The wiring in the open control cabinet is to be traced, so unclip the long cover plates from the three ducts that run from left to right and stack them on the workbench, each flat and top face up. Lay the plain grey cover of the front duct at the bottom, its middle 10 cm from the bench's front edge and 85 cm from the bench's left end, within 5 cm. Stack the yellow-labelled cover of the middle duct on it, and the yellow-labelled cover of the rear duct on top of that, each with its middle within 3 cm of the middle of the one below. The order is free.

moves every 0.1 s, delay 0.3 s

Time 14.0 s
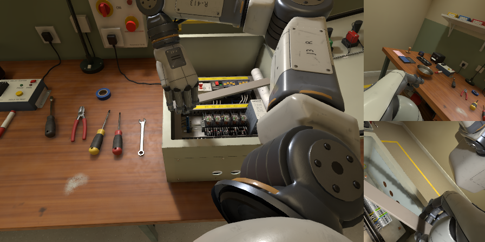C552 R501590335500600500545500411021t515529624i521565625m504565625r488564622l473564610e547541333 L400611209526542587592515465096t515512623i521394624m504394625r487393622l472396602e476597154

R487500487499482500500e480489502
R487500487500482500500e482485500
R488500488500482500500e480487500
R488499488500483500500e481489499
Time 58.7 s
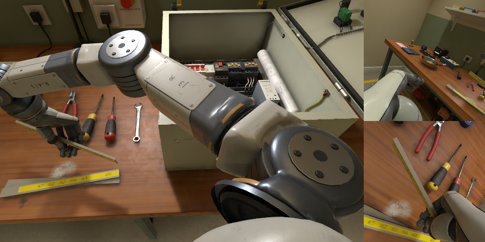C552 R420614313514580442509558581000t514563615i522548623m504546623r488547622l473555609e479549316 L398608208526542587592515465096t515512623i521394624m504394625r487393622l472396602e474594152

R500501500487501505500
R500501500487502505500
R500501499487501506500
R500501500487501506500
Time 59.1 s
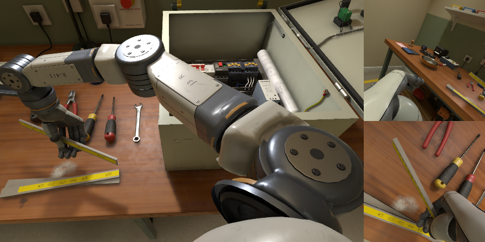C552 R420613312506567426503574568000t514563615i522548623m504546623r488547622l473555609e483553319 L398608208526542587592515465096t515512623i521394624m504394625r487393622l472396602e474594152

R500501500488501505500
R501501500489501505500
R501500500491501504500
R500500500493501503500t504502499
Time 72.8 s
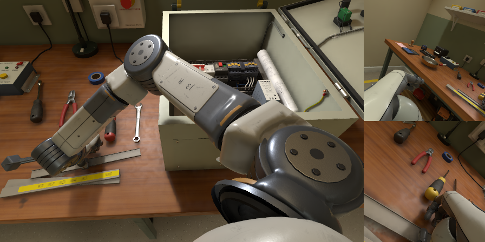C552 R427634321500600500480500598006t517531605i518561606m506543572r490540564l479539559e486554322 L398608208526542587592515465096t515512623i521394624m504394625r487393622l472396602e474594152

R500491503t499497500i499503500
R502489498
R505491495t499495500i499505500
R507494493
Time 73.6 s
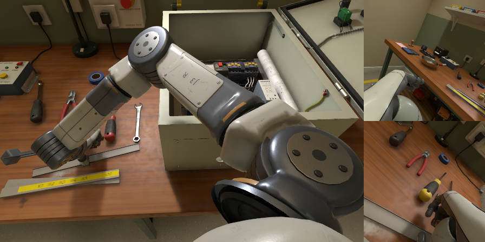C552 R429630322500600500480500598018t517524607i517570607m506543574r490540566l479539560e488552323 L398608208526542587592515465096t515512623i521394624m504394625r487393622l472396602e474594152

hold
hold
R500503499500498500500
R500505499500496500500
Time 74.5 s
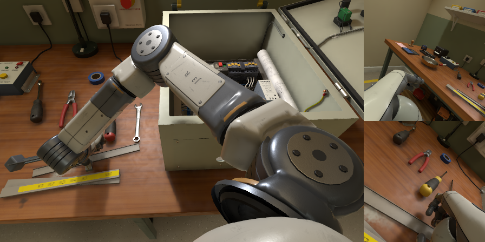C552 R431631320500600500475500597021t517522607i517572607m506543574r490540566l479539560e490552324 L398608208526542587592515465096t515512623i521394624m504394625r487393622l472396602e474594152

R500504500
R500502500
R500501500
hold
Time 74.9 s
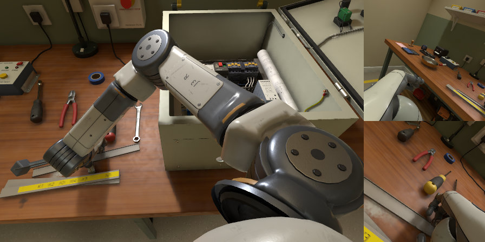C552 R431635320500600500473500596021t517522607i517572607m506543574r490540566l479539560e489553324 L398608208526542587592515465096t515512623i521394624m504394625r487393622l472396602e474594152

hold
Rt500505500i500495501
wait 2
Rt500502500i500495500
Ri500495500
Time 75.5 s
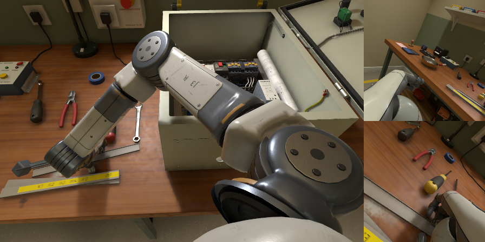C552 R431635320500600500473500596018t517524607i517570608m506543574r490540566l479539560e489554324 L398608208526542587592515465096t515512623i521394624m504394625r487393622l472396602e474594152

Rt501502500i501495500
Ri500500501
Rt500501499i500498499m500500499l500500499
Rt500504498i501495498m500500497r500500497l500500497
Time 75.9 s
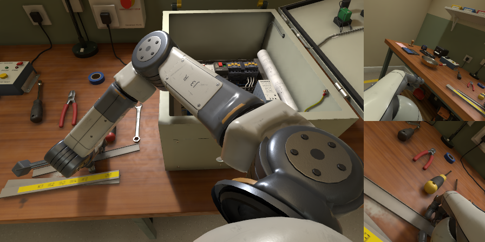C552 R431635320500600500473500596012t517527607i518564608m506543574r490540566l479539560e489554324 L398608208526542587592515465096t515512623i521394624m504394625r487393622l472396602e474594152

Rt500506497i501493497l501500497
Rm500500497r500500497
Rt500507497i501491497m500500497r500500497l501501497
R500498500m500500497
R500495500m500500497r500500497l500500498
R500492501m500500497r500500497l500500498
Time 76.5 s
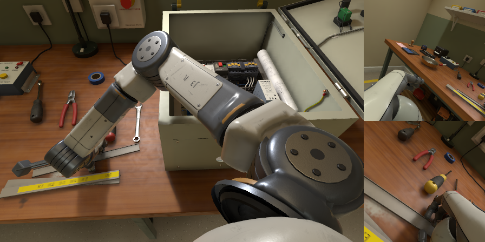C552 R431635320500600500473500596011t517528606i518564607m506543571r490540563l479539557e489554324 L398608208526542587592515465096t515512623i521394624m504394625r487393622l472396602e474594152

R500490501
R500486500m500500497r500501498l500501498
R499479500
R499480501
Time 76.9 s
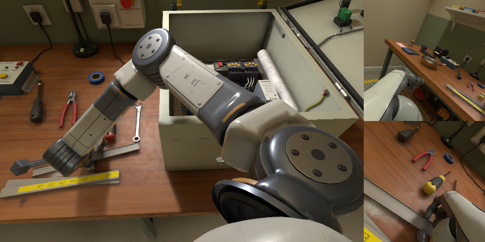C552 R432633320500600500473500596011t517528607i518564608m506544567r490540560l479540554e490552324 L398608208526542587592515465096t515512623i521394624m504394625r487393622l472396602e474594152

R500490501m500501498r499501499l500501499
R500498500
hold
Rr500501499
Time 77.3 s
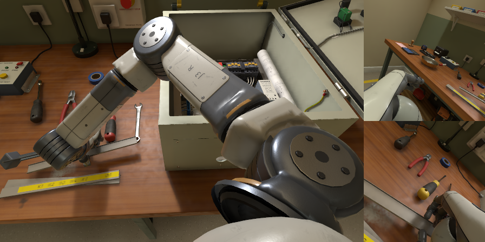C552 R431626320500600500473500596011t517528607i518564608m506544564r491541558l479541552e491548325 L398608208526542587592515465096t515512623i521394624m504394625r487393622l472396602e474594152

L500500501
R499498499498501499500 L500499503499500501500
R499495499496502499500 L501497507499500503500
R498493498494503498500 L501495510498501505500
R498491498491505497500 L501494514498502507500
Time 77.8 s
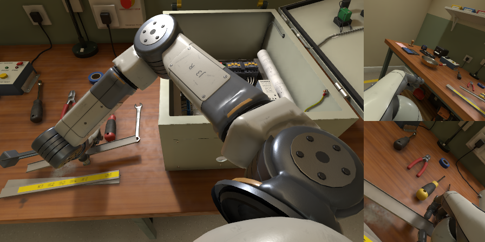C552 R432625320500600500473500596011t517528607i518564608m506545563r490542556l478542551e491548325 L398608208526542587592515465096t515512623i521394624m504394625r487393622l472396602e474594152

R498488497489506497500 L501492518498503508500
R498487497487507498500 L502491521498503509500
R497486497486507498500 L502490522498503511500
R497486497486507498500 L502491522499503511500
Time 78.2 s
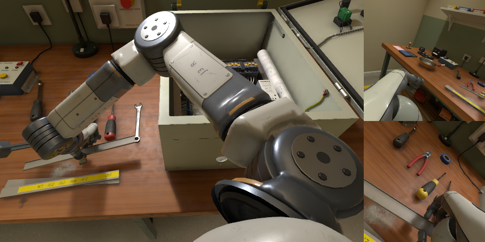C552 R431622318503600491478510597011t517528607i518564608m506545563r490542556l478542551e491546326 L399607212525546585591520463096t515512623i521394624m504394625r487393622l472396602e474595153

R497485496486507498500 L502491522500504511500
R497486496486507498500 L502491522500504512500
R497486496486507499500 L502490522501504512500
R498487496486507499500 L503491522502505512500
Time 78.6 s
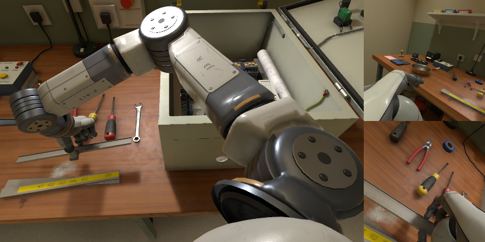C552 R430617316503596473487527595011t517528607i518564608m506545563r490542556l478542551e493545327 L399603220522551583586531459096t515512623i521394624m504394625r487393622l472396602e473597155

R498486496486508500500 L502491522503505512500
R498487496486508500500 L502491521504505511500
R498487496486507500500 L502491522504505511500
R498487495486507501500 L502491522505505512500
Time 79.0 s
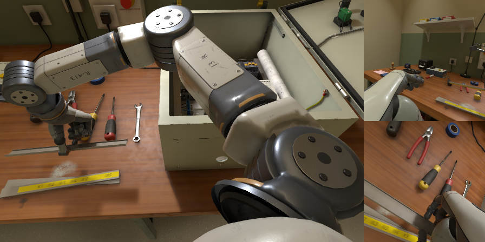C552 R428609313501587450498550587011t517528607i517564608m506545563r490542556l478542551e494545327 L400599231517554582574548453096t515512623i521394624m504394625r487393622l472396602e470600158

R498487495485507501500 L501491522506506512500
R498487495486507501500 L501492521507506511500
R498487495486507502500 L502492521507506510500
R498487495486507503500 L502492521508507510500
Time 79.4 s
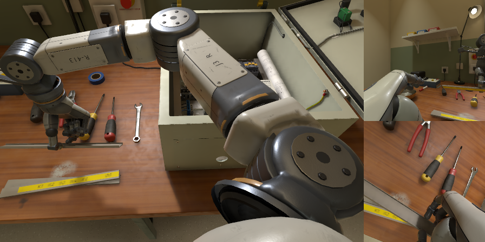C552 R427603310493574433507567574011t517528607i517564608m506545563r490542556l478542551e496546328 L401595241514552584561563451096t515512623i521394624m504394625r487393622l472396602e467604164

R498487495486508503500t500507497i502491495r500501499 L502492522509508510500
R498488495486508503500 L501493521509507509500
R498488494486507504500 L501492521509507509500
R498487495487507504500 L501492521510508509500
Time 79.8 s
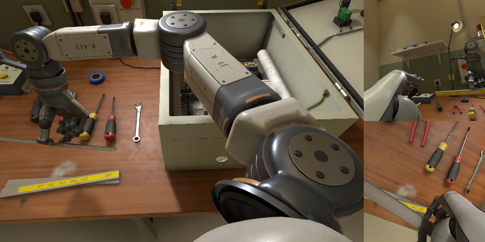C552 R426596307484558420511582557011t517528607i517564608m506545563r490542556l478542551e499547330 L402591251515545588544577454096t515512623i521394624m504394625r487393622l472396602e461609172

R498487494487507504500 L501493522511509508500
R499488494487507505500 L501493522511509508500
R499487494486507505500e513505504 L501492522512509508500e481500523
R498487494487507506500 L501492522512510507500e478497519
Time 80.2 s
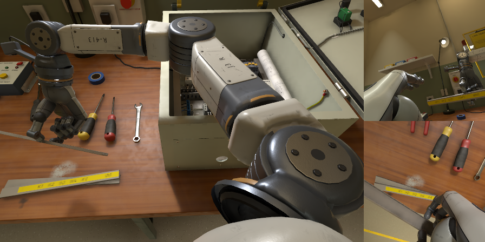C552 R424590305472539412512592537011t517528607i518564608m506545563r490543556l478542551e503550331 L402587260520534592528588462096t515512623i521394624m504394625r487393622l472396602e455612182

R498488494488507506500 L500493521512510506500e478495520
R498489494489506505500 L500493522512510505500e478494523
R498491495491505505500 L500493522512510504500e478493523
R499493496493504504500 L500493519511509504500e479492522
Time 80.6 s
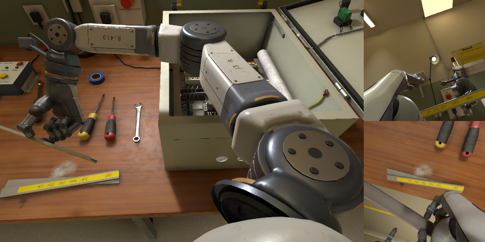C552 R423583302460518410507598517011t517528607i518564608m506545563r490543556l478542551e508553333 L403583270530520593512596475096t515512623i521394624m504394625r487393622l472396602e447612193

R500496498495503502500 L500494515509508503500e484492521
R500498499497501501500 L501496512507506502500e489493518
L500498509505504501500
L500499505
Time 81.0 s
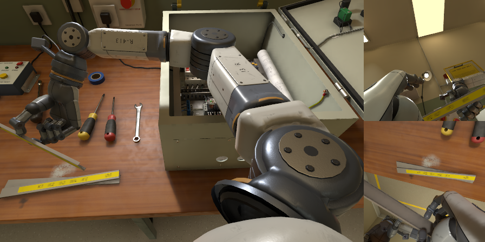C552 R422579300452503412501600503011t517528607i518564608m506545563r490543556l478542551e513556333 L403579279543506590502600492096t515512623i521394624m504394625r487393622l472396602e437609203

L500499501501501500500
hold
L500500500
hold
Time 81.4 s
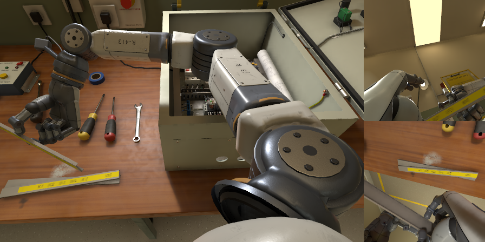C552 R422578299451500413500600500011t517528607i518564608m506545563r490543556l478542551e513556333 L404578282549500587500600500096t515512623i521394624m504394625r487393622l472396602e434606209

Lm500501500
Li498500500m500515500r500508501l500501501
Li496500500m500547485r500538496l502520507
Li495500500m501554465r502563471l505552498
Lm502540454r502552451l507562471
Li498500500m502517465r502525452l505540452
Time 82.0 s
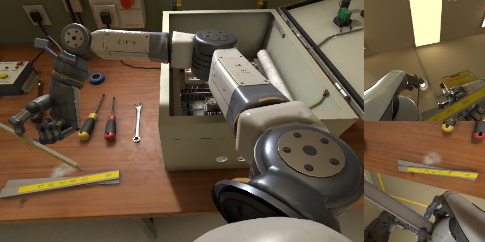C552 R422578299451500413500600500011t517528607i518564608m506545563r490543556l478542551e513556333 L404578282549500587500600500096t515512623i521394624m504398625r487395622l472396602e433606209

Lr501504474l502512464
Ll500499484
Lm500500499
Lt500489501i500511501r500500499l500499497
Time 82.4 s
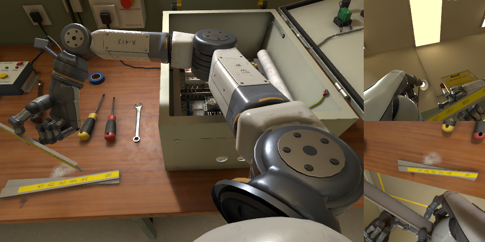C552 R422578299451500413500600500011t517528607i518564608m506545563r490543556l478542551e513556333 L404578282549500587500600500071t515512623i516396624m506455580r489460576l479462577e433606209

L501500502
L502500504t500487500i500513499
L503500506t500490496i500513488
L504500506t500488490i500515483
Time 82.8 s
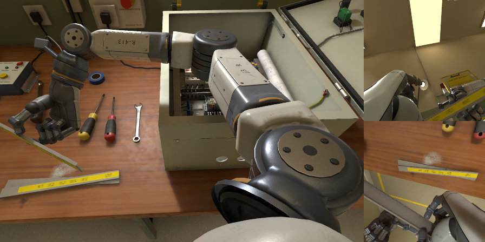C552 R422578299451500413500600500011t517528607i518564608m506545563r490543556l478542551e513556333 L404578282549500587500600500067t515509624i515398625m506457575r490460567l478461561e433606209

L504501507t501488484i501511486
L504501508t501490486i501503493
L504500508t500493492i500503498
L505500507t500497497i500503500
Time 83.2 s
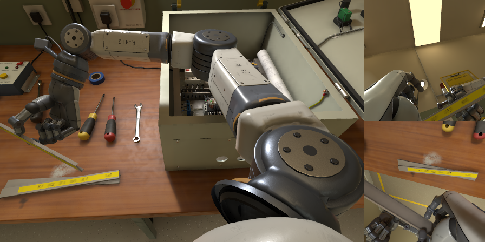C552 R422578299451500413500600500011t517528607i518564608m506545563r490543556l478542551e513556333 L405578284549500587500600500043t515494622i515417618m506457575r490460567l478460560e434606210

L505500508t500497499i500502500r500500499
L505500508t500490498i501508498m500500498r500500498l501500498
L504500508t500497500i501504499m500500499r500500499l501500500
L504500508t501492498i502509497m500500497r500499498l500500498
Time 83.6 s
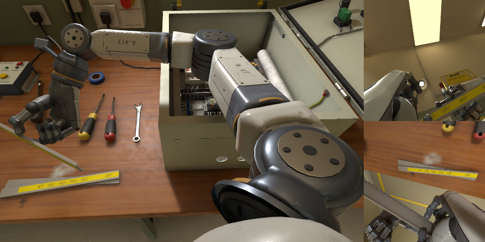C552 R422578299451500413500600500011t517528607i518564608m506545563r490543556l478542551e513556333 L407578288549500587500600500026t516482607i516425607m506457575r490460567l478460560e435606212

L504501508t500504501i499496501m500500501r500500501l500500501
L505501507r500500501
L505500507
L505500508
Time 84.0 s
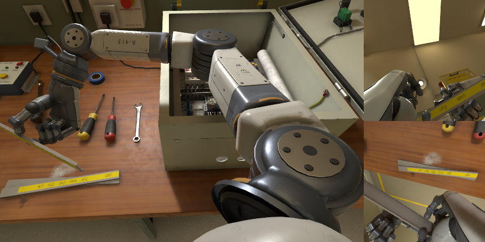C552 R422578299451500413500600500011t517528607i518564608m506545563r490543556l478542551e513556333 L409578292549500587500600500016t516475606i518432606m506456573r490460565l479460559e436606214

L504500508
L504500508
L504500508
L505500508
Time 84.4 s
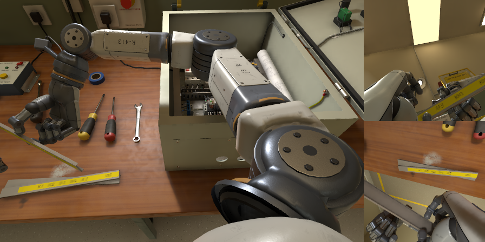C552 R422578299451500413500600500011t517528607i518564608m506545563r490543556l478542551e513556333 L411578295549500587500600500022t516479606i516427607m506457574r490460566l479461560e437606216

L505500507
L504501507
L504501508
L505500509
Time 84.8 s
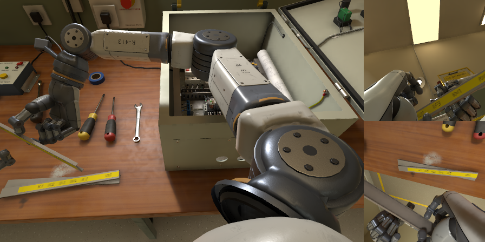C552 R422578299451500413500600500011t517528607i518564608m506545563r490543556l478542551e513556333 L413578298549500587500600500023t516479606i516427607m506457574r490460566l479461560e438606218

L505500509
L504500508
L504500507
L504500506
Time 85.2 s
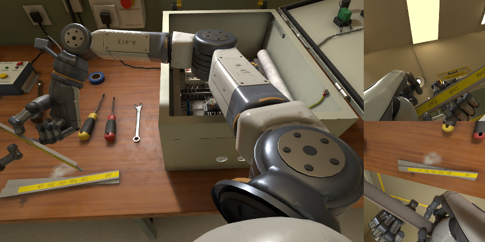C552 R422578299451500413500600500011t517528607i518564608m506545563r490543556l478542551e513556333 L414579301549500587500600500023t516479606i516427607m506457574r490460566l479461560e439606220

L503500504
L501500502
hold
hold
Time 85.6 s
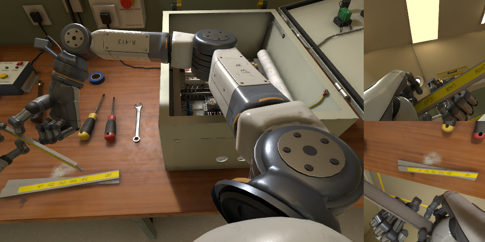C552 R422578299451500413500600500011t517528607i518564608m506545563r490543556l478542551e513556333 L417579305549500587500600500023t516479606i516427607m506457574r490460566l479461560e439605222

hold
Lt501495500i501505501
hold
Li501505500
Lt500498500i500505500
Li500505500
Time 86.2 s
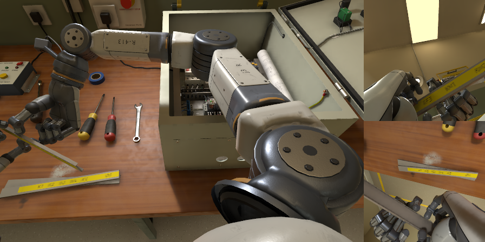C552 R422578299451500413500600500011t517528607i518564608m506545563r490543556l478542551e513556333 L417579306549500587500600500023t516479606i516427607m506457574r490460566l479461560e440605222

Lt500498500i500505500
Lt500503500i501505500
Lt500502500i500501500
Lt500497498i500503498m500500499r500500499l500500499
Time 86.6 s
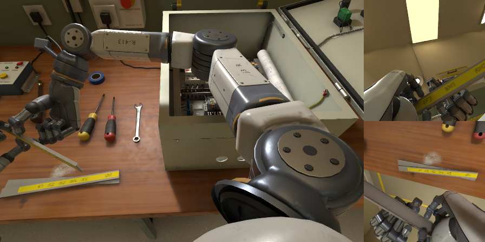C552 R422578299451500413500600500011t517528607i518564608m506545563r490543556l478542551e513556333 L417579306549500587500600500014t517474607i517434608m506457574r490460566l479461560e440605222

Lt501492498i501505497m500500497r500500497l500500497
Lt501491497i502507496
Li501507497m500500497r500500497l501499497
Lt500493498i501508497m500500497r500500497
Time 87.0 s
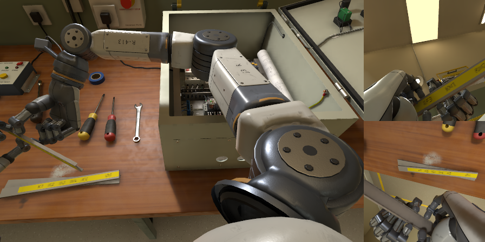C552 R422578299451500413500600500011t517528607i518564608m506545563r490543556l478542551e513556333 L417579306549500587500600500013t517475606i518437608m506457574r490460566l479460559e440605222

Lm500500497l501499498
Lm500500497r500500497l500500498
Lm500500497l500500498
Lm500500497r500499497l500500498
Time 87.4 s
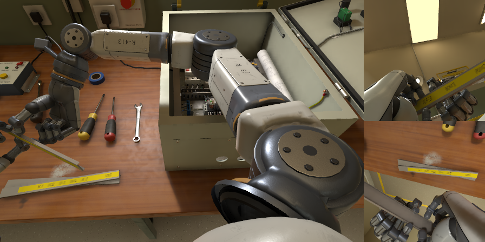C552 R422578299451500413500600500011t517528607i518564608m506545563r490543556l478542551e513556333 L417579306549500587500600500010t517472606i518437608m506456570r490460562l479460556e440605222

hold
Lm500500497r500499498l500499498
hold
hold
Rt500503499i500495498 Lm500499499r499499499
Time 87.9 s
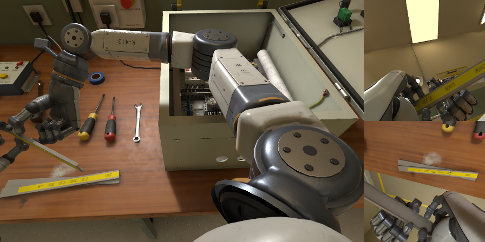C552 R422578299451500413500600500011t517528607i518564608m506545563r490543556l478542551e513556333 L417579306549500587500600500010t517472607i518437608m506456565r490459557l478459552e440605222

Rt501500500i500499500
Rt500498500i500502500
Rt500497500i500503500 Lr500498499
hold
hold
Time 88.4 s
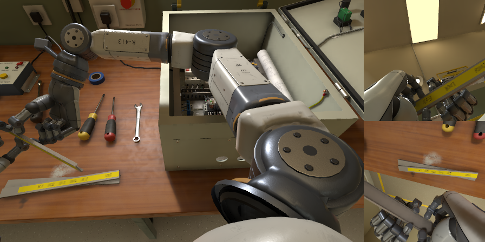C552 R422578299451500413500600500011t517528607i518564608m506545563r490543556l478542551e513556333 L417579306549500587500600500010t517472607i518437608m506456563r490458556l478458551e440605222

Rt499495500i499506500m500499504r500499502l500499502
Rt499495499m500500506r500498506l500499503
Rt499497499m500500506r500499505
Rm500500506r500499503l501498505
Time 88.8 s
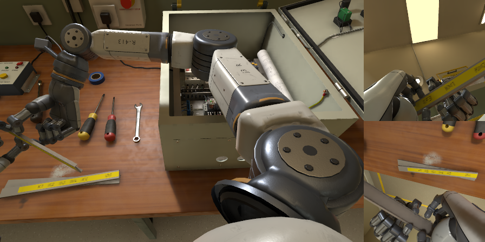C552 R422578299451500413500600500016t517525607i518567608m506545563r490543556l478542551e513556333 L417579306549500587500600500010t517471607i518437608m506455563r490457556l478458551e440605222

R501500501t500499500i500501499m500499505r500500502l501499504
R503500504m500500504r500500502l501499504
R506499511i500501500m500500502r500500502l500500502
R510498519r500500502l500500502
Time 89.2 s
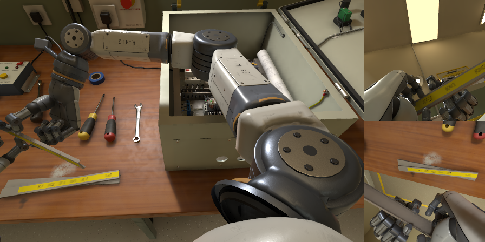C552 R422578299451500413500600500022t516521606i517572608m506544570r490541561l478540555e513556333 L417579306549500587500600500010t517471607i518437608m506455563r490457556l478458551e440605222

R514496525t500499500i500502500r500500502
R517494530
R518491532t500497500i500503500r500499501
R518489533i499502500r500499501
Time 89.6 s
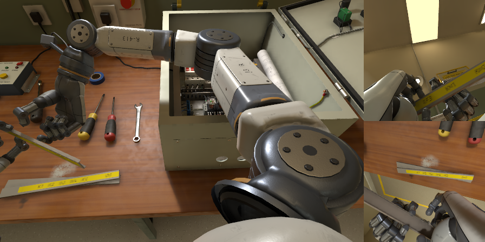C552 R425577304451500413500600500024t516520606i517573608m506544574r490541564l479539559e515556334 L417579306549500587500600500010t517471607i518437608m506455563r490457556l478458551e440605222

R515490527i499502500
R511493520
R506496511
hold
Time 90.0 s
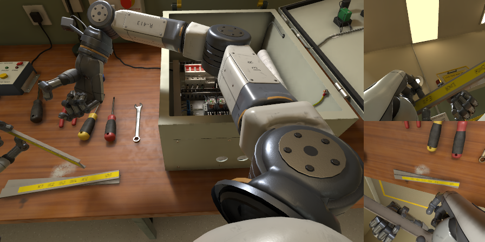C552 R432574318451500413500600500028t516517607i516576608m506544574r490540566l479539560e519554334 L417579306549500587500600500010t517471607i518437608m506455563r490457556l478458551e440605222

hold
R500500500
hold
L500500499499499501500
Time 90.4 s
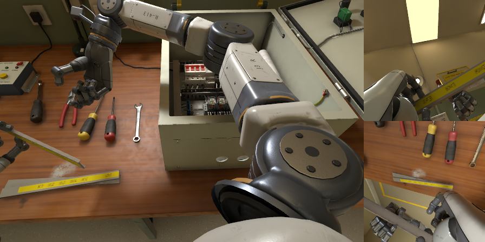C552 R436572323451500413500600500029t516517607i516577608m506544574r490540566l479539560e520553335 L417579306549500587500600500010t517471607i518437608m506455563r490457556l478458551e440605222

L500501499498499501500e496501493
L499503499497499502500e494501489
L499504499495498503500
L499506498493496504500e495503484
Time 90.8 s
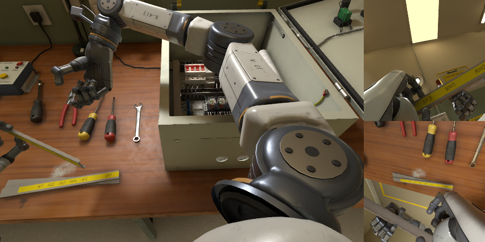C552 R436572323451500413500600500029t516517607i516577608m506544574r490540566l479539560e520553335 L417579305548501588500600500010t517471607i518437608m506455563r490457556l478458551e440606222

L499508497491496504500e493503479
L498510497489496505500
L498510497488495506500
L499510497488494505500
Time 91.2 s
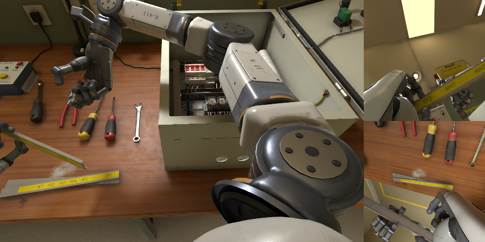C552 R436572323451500413500600500029t516517607i516577608m506544574r490540566l479539560e520553335 L416581305545509589495600492010t517471607i518437608m506455563r490457556l478458551e437606216

L498510497488494505500
L498510498488495505500
L498510498488495505500
L498511498487495504500
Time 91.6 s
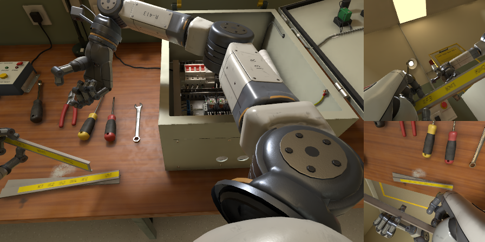C552 R436572323451500413500600500029t516517607i516577608m506544574r490540566l479539560e520553335 L415585304538526589490597476010t517471607i518437608m506455563r490457556l478458551e435607208

L499510498487495504500
L499510498487495504500
L498510497487495504500
L498511498487495504500
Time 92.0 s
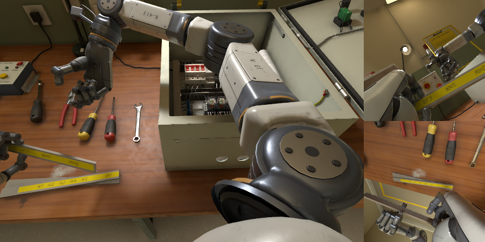C552 R436572323451500413500600500029t516517607i516577608m506544574r490540566l479539560e520553335 L414591303528547584486588456010t517471607i518437608m506455563r490457556l478458551e433607201

L499511499487495503500
L499510499487495503500e486489490
L498510498487494503500
L498511498487495502500
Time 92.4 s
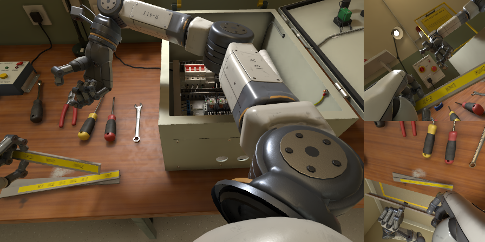C552 R436572323451500413500600500029t516517607i516577608m506544574r490540566l479539560e520553335 L413596302519562576485578440010t517471607i518437608m506455563r490457556l478458551e428604195

L498511499487495502500
L498510499487495502500
L498511499486495502500
L498511499486494501500
